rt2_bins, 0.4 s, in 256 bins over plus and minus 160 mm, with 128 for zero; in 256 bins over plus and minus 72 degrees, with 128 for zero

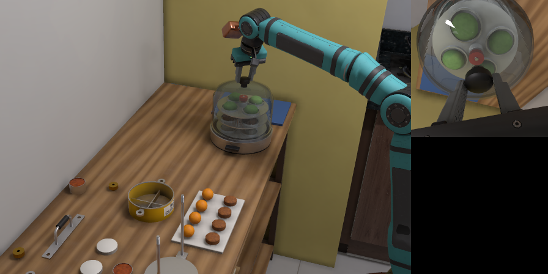R 588 -492 248, 9 -26 -96, 92 39 -2, 39. Camera 660 1252 1019, 3 -86 -50, -100 -5 3

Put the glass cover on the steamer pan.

0 127 128 130 128 128 128 188
